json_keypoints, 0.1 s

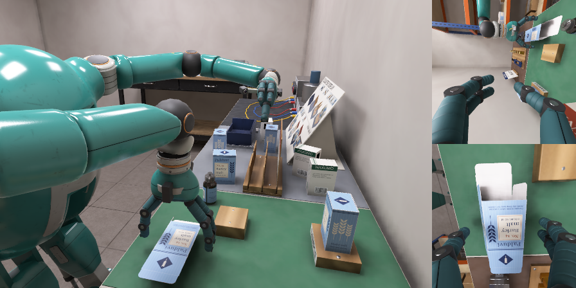R 432 -130 49, 0 0 -100, 100 1 0, 118, tips 0 -68 146, 12 67 147, -12 67 147. L 575 163 250, 0 -98 -17, 1 17 -98, 33, tips 0 26 146, 12 -25 147, -12 -24 147. Base. Camera 599 -563 411, -19 92 -35, 98 21 1
{"right": {"points": [432.6, -130.0, 169.3, 363.2, -130.9, 49.4, 501.6, -129.6, 49.2], "thumb": [0.0, -68.4, 145.7], "index": [11.5, 67.2, 146.6], "middle": [-11.5, 66.9, 146.9]}, "left": {"points": [575.2, 281.1, 270.6, 575.4, 167.5, 223.6, 574.8, 158.3, 276.0], "thumb": [0.0, 25.8, 145.7], "index": [11.5, -24.8, 146.6], "middle": [-11.5, -24.4, 146.6]}, "base": [0.0, 0.0, 0.000]}

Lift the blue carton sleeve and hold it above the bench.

{"right": {"points": [432.6, -130.1, 188.3, 364.2, -117.7, 68.4, 500.6, -142.8, 68.2], "thumb": [0.0, -68.3, 145.7], "index": [11.5, 66.8, 147.1], "middle": [-11.5, 67.2, 146.9]}, "left": {"points": [575.3, 281.3, 270.3, 575.5, 167.7, 223.5, 574.9, 158.6, 275.5], "thumb": [0.0, 25.2, 145.8], "index": [11.5, -24.4, 147.0], "middle": [-11.5, -24.4, 147.0]}, "base": [0.0, 0.1, 0.000]}
